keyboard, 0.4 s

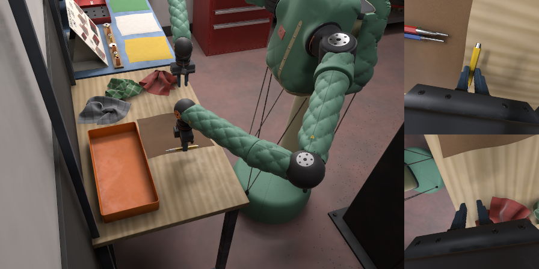R -41 1079 1387, 0 100 0, -95 0 -31, 24. L -17 1105 994, 0 100 0, 24 0 -97, 13. Base. Camera 2011, 4 72 70, 100 -5 0

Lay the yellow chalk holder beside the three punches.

L> a1 r6 w26 e15 x4
